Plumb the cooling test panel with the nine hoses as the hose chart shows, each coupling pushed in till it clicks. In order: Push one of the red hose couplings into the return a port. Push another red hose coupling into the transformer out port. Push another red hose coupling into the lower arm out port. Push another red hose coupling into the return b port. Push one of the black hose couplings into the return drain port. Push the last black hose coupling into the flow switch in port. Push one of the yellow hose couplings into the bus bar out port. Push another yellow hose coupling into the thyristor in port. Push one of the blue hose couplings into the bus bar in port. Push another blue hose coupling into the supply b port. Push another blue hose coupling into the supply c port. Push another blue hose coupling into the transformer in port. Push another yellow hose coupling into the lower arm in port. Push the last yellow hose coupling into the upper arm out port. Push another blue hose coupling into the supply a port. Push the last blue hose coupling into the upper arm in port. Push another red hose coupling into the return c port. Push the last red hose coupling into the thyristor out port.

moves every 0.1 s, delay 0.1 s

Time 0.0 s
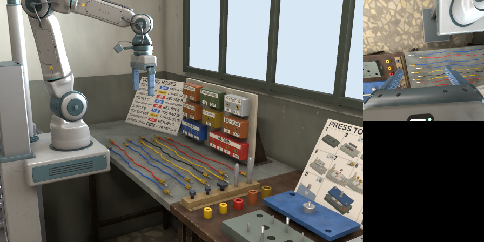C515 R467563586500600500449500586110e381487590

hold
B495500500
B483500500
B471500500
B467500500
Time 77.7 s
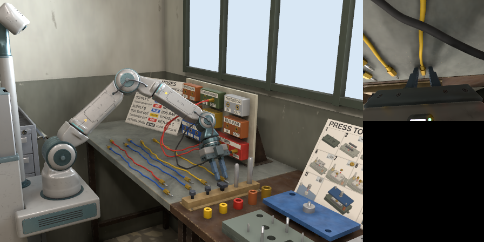C515 R541651602527585455586500552026e447562633

hold
hold
hold
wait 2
R499484500500499500500
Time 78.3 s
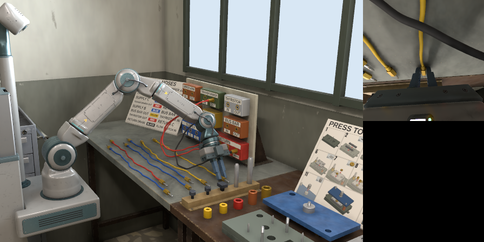C515 R541651602528585455586500552015e446562633

R499467501500497500500
R499459505500491500500
R498465508500484500500
R498473510500480500500
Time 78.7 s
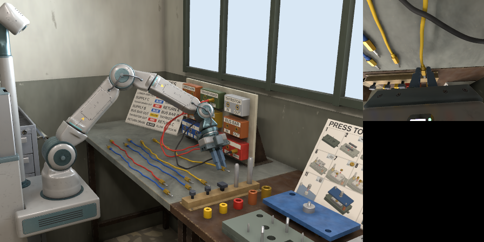C515 R541639603531585457581500559015e442556631

R496478510500480500500
R497482511500480500500
R497484510500481500500
R498490506501488500500
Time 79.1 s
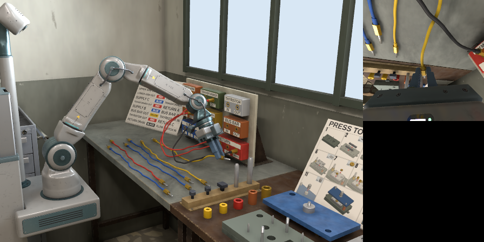C515 R539631607541585466563500578015e434548625

hold
hold
hold
hold
R498494505499491501500
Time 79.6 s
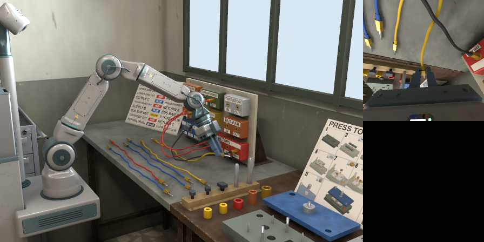C515 R539629609545585471555499584015e431546622

R496487509499483501500
R495482510500479500500
R496483511501479500500
R496484511500480500500
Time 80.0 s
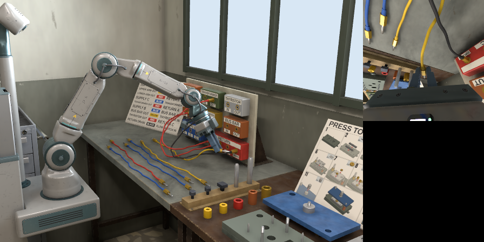C515 R538624612549585480538501593015e427543618

R496484511500480500500
R495484511500480500500
R495484511501479501500
R495484512501479500500
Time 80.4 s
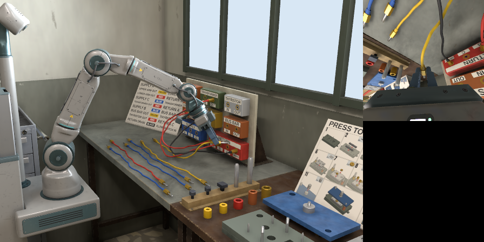C515 R536618616553585494510501600015e422539611

R496484512500480500500
R496485512500480500500
R497486513500479500500
R499488513500479500500
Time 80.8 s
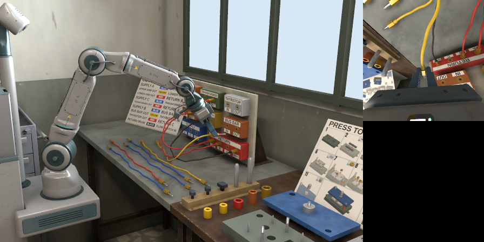C515 R534611621552585510480501598015e419538605

R502490515500480500500
R509498518500483501500
R516506519501486500500
R522514518500492500500
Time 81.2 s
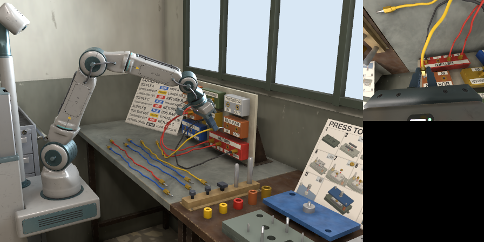C515 R535608627547585524454501589015e422539602

R522517515
R515512510500500500500
hold
hold
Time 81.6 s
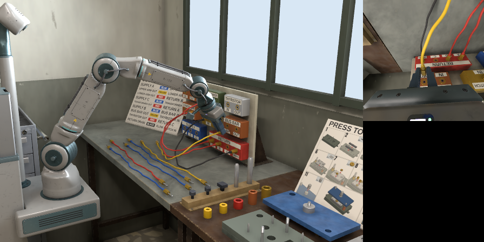C515 R543614634545585527448500585015e432544603

hold
hold
hold
R507499504
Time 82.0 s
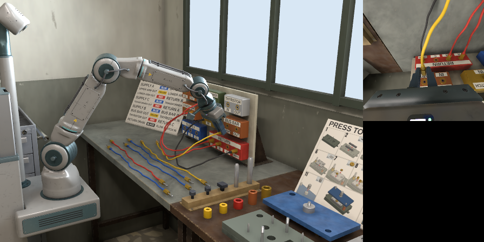C515 R543614634545585527448500585015e432544603

R513498507
R516499508
R513499507
R513499507
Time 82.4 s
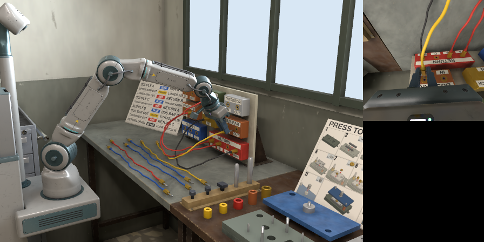C515 R547613636545585527448500585015e436547604

R514499508
R515500509
R516500510
R516500510
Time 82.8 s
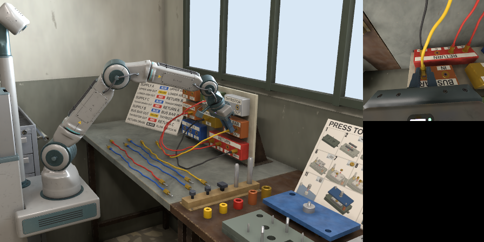C515 R553613639545585527448500585015e441550606

R517501510
R513501508
R509500505
R505500502
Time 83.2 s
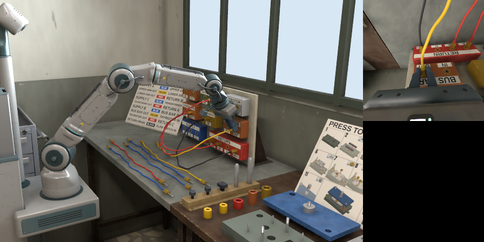C515 R556613641543586527448500585015e445554608

R500501500
R499500500
R499500500
hold
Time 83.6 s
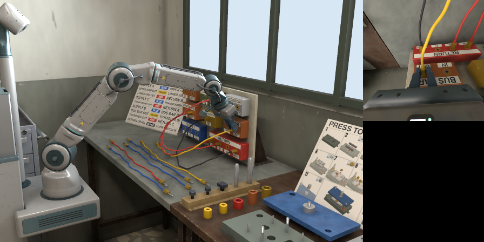C515 R556613641545585527448500586015e444553607

hold
R500500500500500500514
R500500500500499500511
R500500500
hold
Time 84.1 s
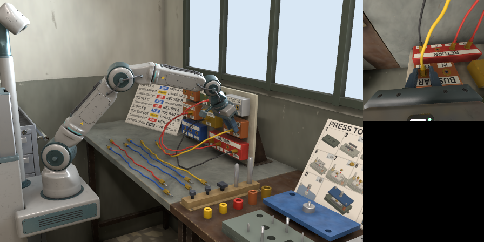C515 R556613641545585527448501585026e444553607

R495495497
R485486492
R476477488
R472474490500499500500
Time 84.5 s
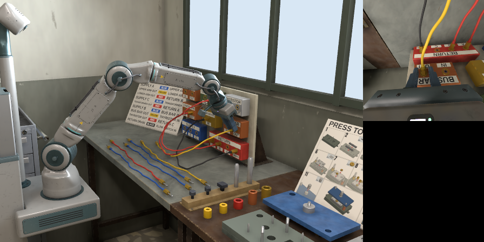C515 R553611639545585527448501585026e441550606

R468474499500496500504
R464474511500493500500
R460473521500491500500
R459475529500489501500
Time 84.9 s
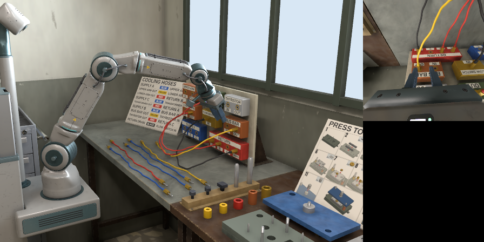C515 R540600639544585530444501583030e428542604

R459476531500488501500
R459476532500488500500
R459476532500488500503
R458478533500487501500
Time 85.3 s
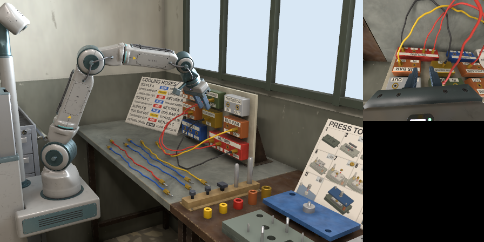C515 R523589651539585536431501572030e416536605

R459482533500487501497
R458487536500487500500
R458494538500487500500
R460503539500486501500
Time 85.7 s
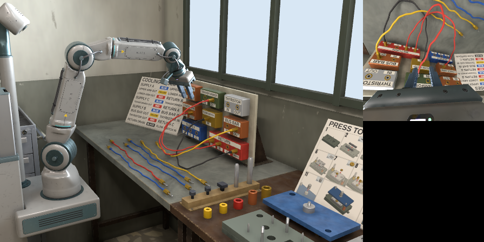C515 R506582665532585543419501559029e406533607

R463512540500486501500
R466520540500487500500
R469527538501488500500
R474533536501489500500
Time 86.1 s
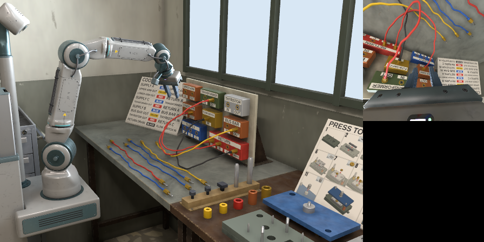C515 R490586681523585547409501542029e401532609

R477538534500490500500
R479540534500490500500e517504505
R480540533500490500500
R481541531500491500500
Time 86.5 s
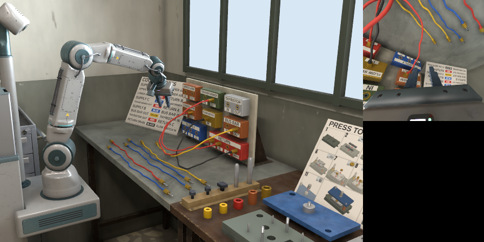C515 R480601696515585551404501528029e405533611

R479541532500490500500
R480541532500490500500
R481541532501491501500
R481541532501491500500
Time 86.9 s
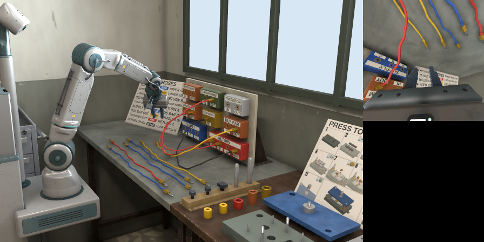C515 R472618709508585552401501514029e414537616

R485540523500491500500
R494538509500492500500
R505530492500495500500
R513519478
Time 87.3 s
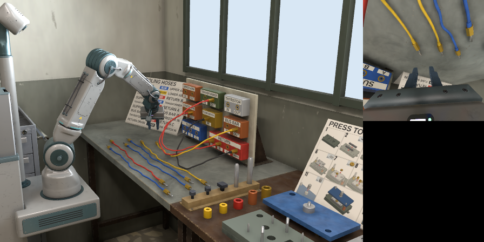C515 R466635719501585553400500502029e425543622

R513509477
R508503487
R502501497
hold
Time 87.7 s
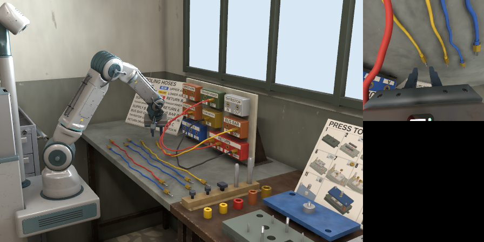C515 R471640711500585553400500500029e429544618

hold
R499510501500498500500
R499519502501497501500
R499522502501497501500
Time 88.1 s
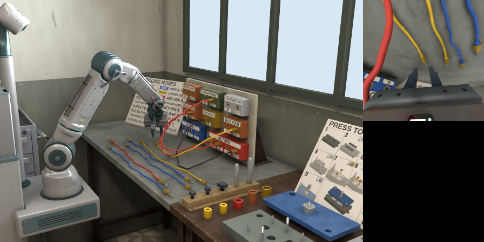C515 R470641712500585553400501499029e430544618

R500518501
R500515501
R500514500
R500508500
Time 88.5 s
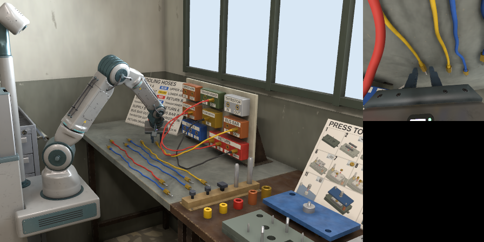C515 R470650713498584553400500496029e436548619

hold
R500501500
R500501500500500500471
hold
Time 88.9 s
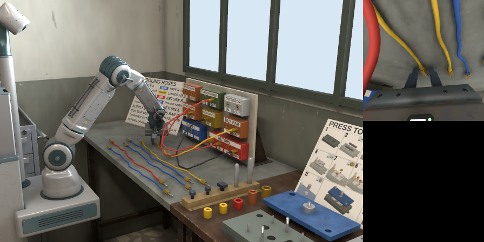C515 R470652712498584554400500496029e437549620

hold
hold
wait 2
R498484501
R496467504
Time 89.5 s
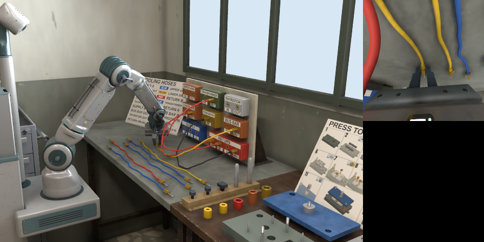C515 R470651712498584554400500496015e437549620

R489461514499501500500
R480467521498503500500
R476469506495508500500
R477466484493513500500
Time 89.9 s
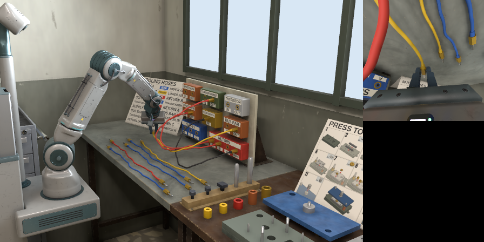C515 R464637718499586552400500499015e428544621

R485476481495510500500
R494492492
R501501499499501501500
hold
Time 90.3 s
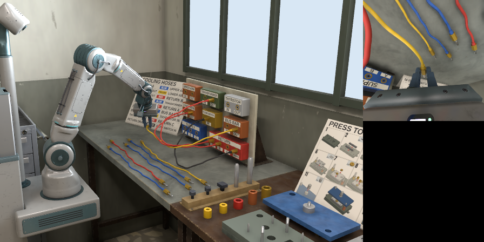C515 R460629713505588546401500510015e413537620

hold
hold
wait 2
R499498497499501500500
R494487482496507500500
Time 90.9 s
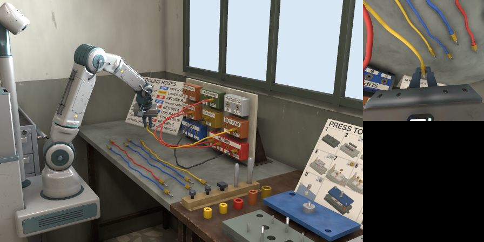C515 R460629712505589546401500511015e414537620

R489474465494513501500
R491467453495514501500
R499469450496513501500
R506471448498511501500
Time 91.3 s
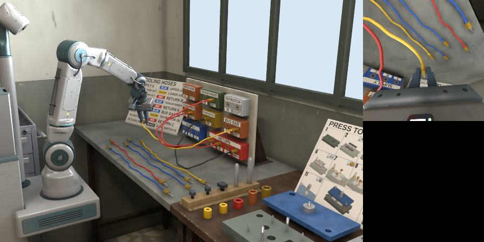C515 R456619698511591540404500527015e400532614

R510472448500509500500
R514474448501508499500
R517476449502507499500
R519477449503506499500
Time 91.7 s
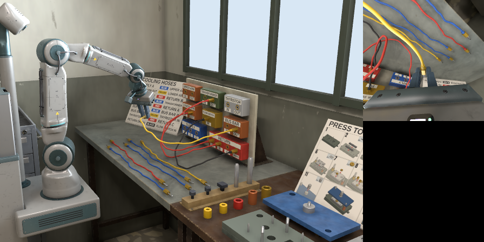C515 R461608677517591538408500539015e383530607

R520477449503505499500
R522477450503505498500
R525477451504506498500
R529478454504507498500
